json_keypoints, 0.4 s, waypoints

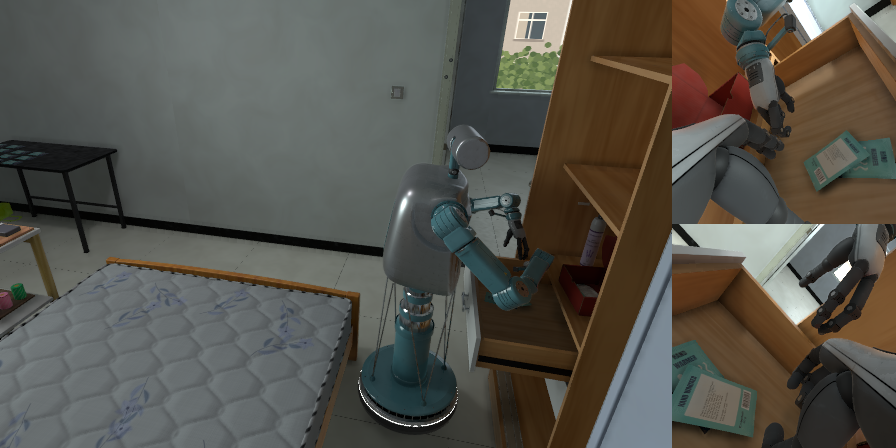R 436 64 135, 9 10 -99, 3 99 10, 27, tips 16 18 107, 16 76 108, 6 43 74. L 390 214 202, 0 0 -100, -47 88 0, 96, tips 15 12 123, 21 -106 124, 4 -106 125. Base. Camera -20 -1565 1118, -19 88 -44, 98 22 1
{"right": {"points": [425.6, 52.1, 253.7, 435.5, 40.8, 132.3, 437.1, 87.3, 137.1], "thumb": [15.9, 17.9, 106.6], "index": [16.2, 76.1, 107.6], "middle": [6.1, 43.2, 74.1]}, "left": {"points": [390.1, 214.4, 321.8, 362.6, 265.3, 201.7, 416.8, 162.7, 201.8], "thumb": [15.1, 11.9, 123.1], "index": [21.2, -105.6, 124.3], "middle": [4.1, -106.2, 125.3]}, "base": [0.0, 0.0, 0.000]}

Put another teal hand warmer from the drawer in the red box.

{"right": {"points": [435.4, 75.9, 120.3, 451.8, 70.0, -0.7, 434.6, 113.3, 3.9], "thumb": [15.9, 17.8, 106.6], "index": [16.2, 76.5, 107.4], "middle": [6.1, 43.2, 74.2]}, "left": {"points": [390.3, 214.5, 321.8, 362.7, 265.3, 201.7, 417.0, 162.8, 201.9]}, "base": [0.1, 0.2, 0.000]}
